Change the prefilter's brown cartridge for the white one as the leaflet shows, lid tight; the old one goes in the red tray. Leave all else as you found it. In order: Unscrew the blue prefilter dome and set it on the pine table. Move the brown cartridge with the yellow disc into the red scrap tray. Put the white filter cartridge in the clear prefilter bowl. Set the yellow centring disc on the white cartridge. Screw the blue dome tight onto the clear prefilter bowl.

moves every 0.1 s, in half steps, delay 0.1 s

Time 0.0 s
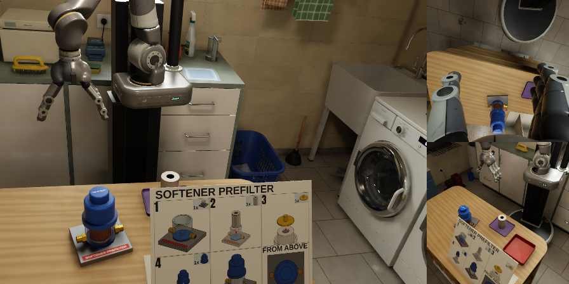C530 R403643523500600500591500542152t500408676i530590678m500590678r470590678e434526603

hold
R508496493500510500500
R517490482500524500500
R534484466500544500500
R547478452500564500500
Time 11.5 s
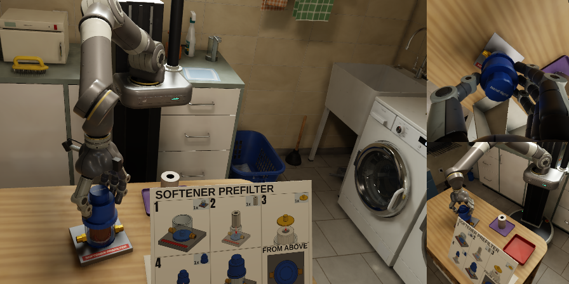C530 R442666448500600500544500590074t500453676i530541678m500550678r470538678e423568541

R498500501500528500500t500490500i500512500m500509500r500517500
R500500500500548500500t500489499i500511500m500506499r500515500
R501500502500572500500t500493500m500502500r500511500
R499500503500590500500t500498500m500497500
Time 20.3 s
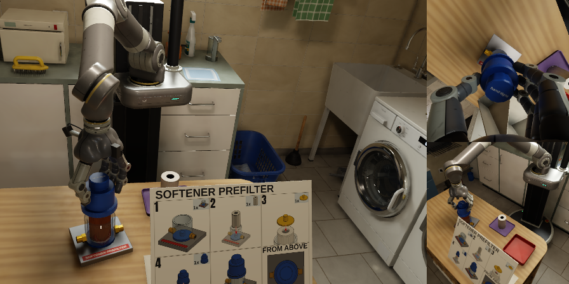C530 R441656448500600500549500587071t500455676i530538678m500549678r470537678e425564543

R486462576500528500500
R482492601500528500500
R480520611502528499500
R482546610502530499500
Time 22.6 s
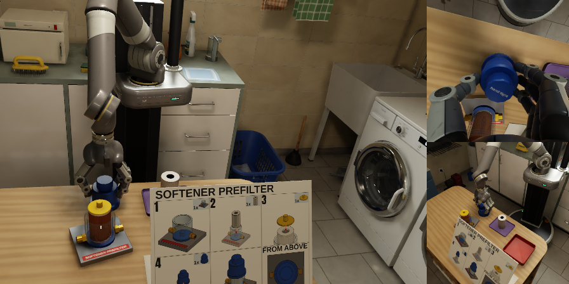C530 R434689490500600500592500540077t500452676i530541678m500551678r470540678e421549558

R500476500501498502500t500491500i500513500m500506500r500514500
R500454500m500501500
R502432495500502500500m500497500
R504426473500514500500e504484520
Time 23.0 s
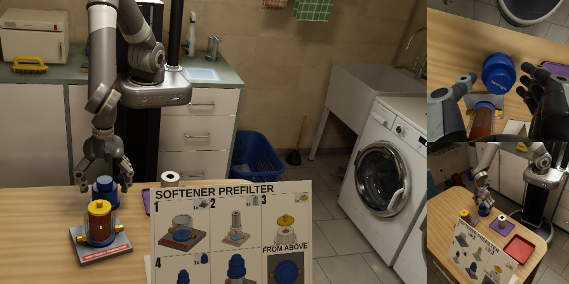C530 R434682490500600500591500541094t500442676i530556678m500559678r470556678e422546561

R508432443502528499500
R513444415502538499500
R517456402500542500500
R519466396500544500500
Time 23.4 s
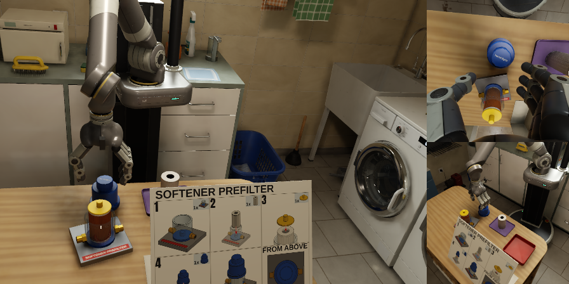C530 R436667478500600500597500523092t500441676i530556678m500557678r470556678e424546561

R517476397500544500500
R516492400500540500500
R516512412498534501500
R510540447498520501500
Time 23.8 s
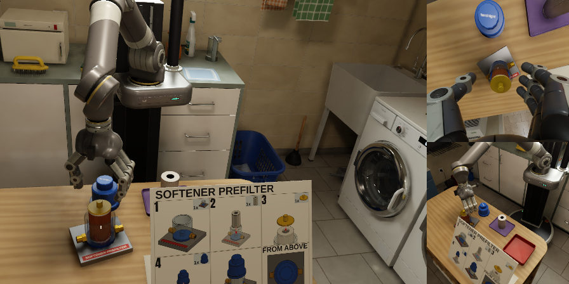C530 R440662455501600501599500489092t500441676i530556678m500557678r470556678e430558547

R502556483
R497548499
R499530503
R499514503
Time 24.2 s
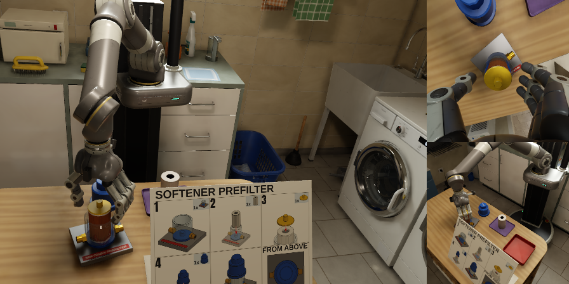C530 R442670448500600501598500480092t500441676i530556678m500557678r470556678e432566540

hold
hold
hold
Rt500505500i500495500m500496500r500496500
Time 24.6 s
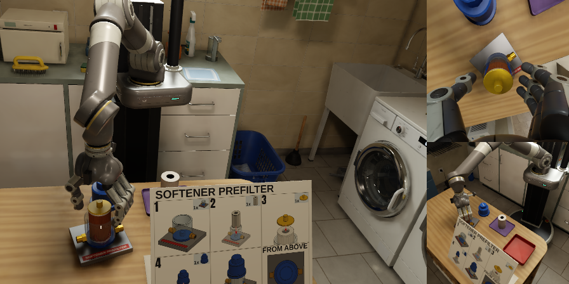C530 R441673449500600500598500481092t500441676i530556678m500557678r470556678e431566540

R500500500t500512500i500488500m500488500r500488500
R500500500500502500500t500512500i500488500m500488500r500488500
Rt500512500i500488500m500488500r500488500
Rt500512500i500488500m500488500r500488500
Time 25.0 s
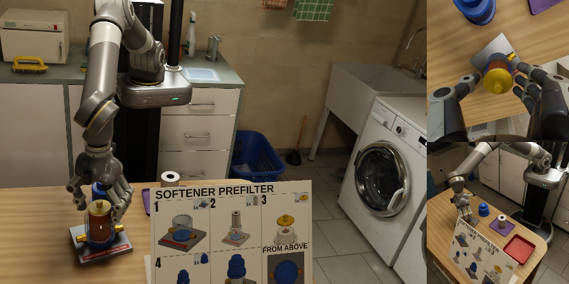C530 R441673449500600500598500480072t500451676i530546678m500546678r470546678e431566540

Rt500512500i500488500m500488500r500488500
Rt500512500i500488500m500488500r500488500
R500500500500502500500t500501500i500501500m500500499r500501500
R500498500t500505499i500501500m500497499r500500499
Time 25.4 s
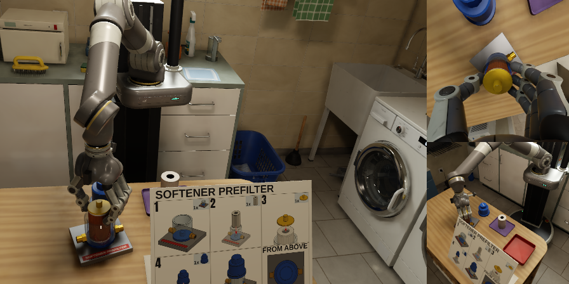C530 R441673449500600500598500480054t500460676i530534678m500537679r470534678e432566540

R500496500t500512497i500498499m500492498r500498499
R500482500500498500500t500517495i500493498m500489498r500493498
R500464500500496500500m500488498
R500440500t500516496i500493499m500483497r500493499
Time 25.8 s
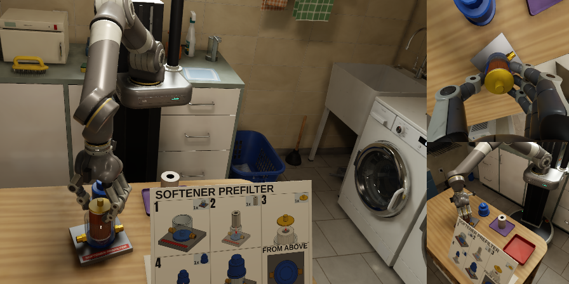C530 R441670449500600500598500480052t500465675i530530677m500540679r470530677e432566540

R501422502m500480497
R509414504t500514497i500496500m500479496r500495500
R525420512t500515496m500478495r500494499
R562448526t500516496r500495499
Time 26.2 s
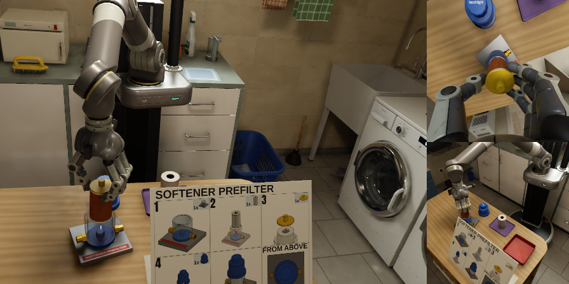C530 R443653449500600500598500481051t500466675i530526676m500540679r470527677e433560544

R598480542500500500500
R613500548
R613508548e532476521
R611512549501500497500
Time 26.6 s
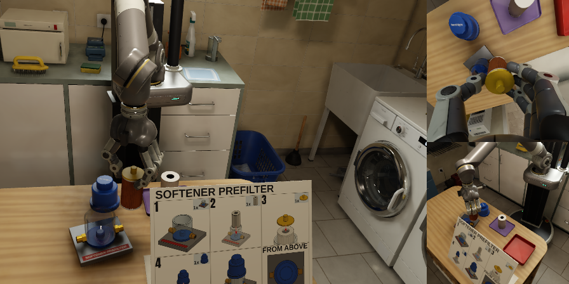C530 R464649459500600499598500481051t500465675i530526677m500540679r470527677e440552550

R609514550
R611514549
R613514548
R611514549501500497500
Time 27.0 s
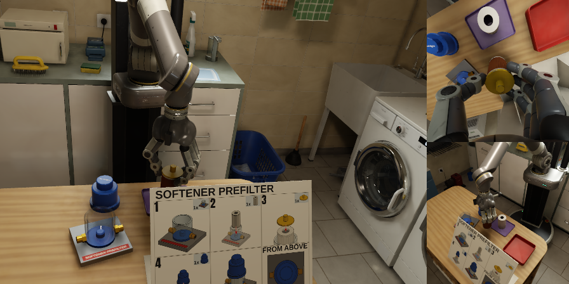C530 R489653470501600500598499481051t500466675i530526677m500540679r470527677e448549554

R611514549
R611512549
R611514549499500498500
R608516548
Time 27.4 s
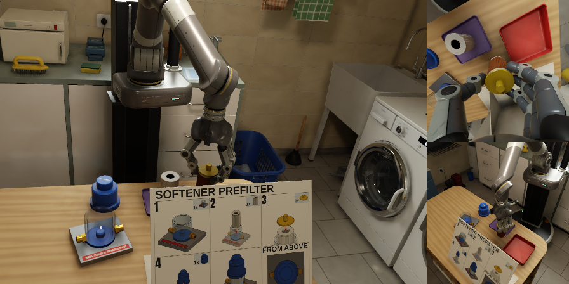C530 R514656481502600500598498481051t500466675i530526677m500540679r470527677e459548555

R605520547
R595524542
R578526535
R549524523501500497500
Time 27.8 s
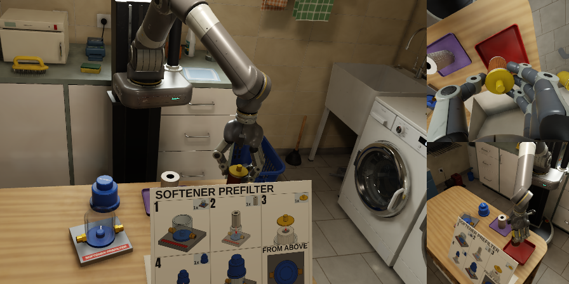C530 R534660490502600499598498480051t500466675i530526677m500540679r470527677e470551556

R525520512
R508510502
hold
R500500500499500498500
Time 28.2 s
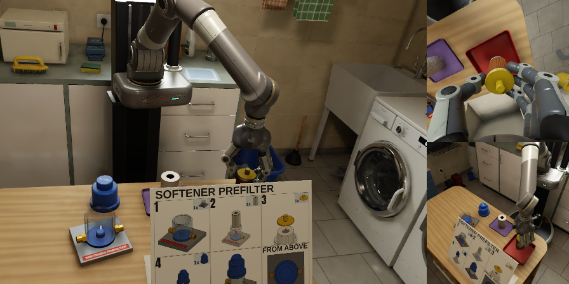C530 R541665493503600500598497480051t500466675i530526677m500540679r470527677e474554555

hold
hold
R500508500
R500522500
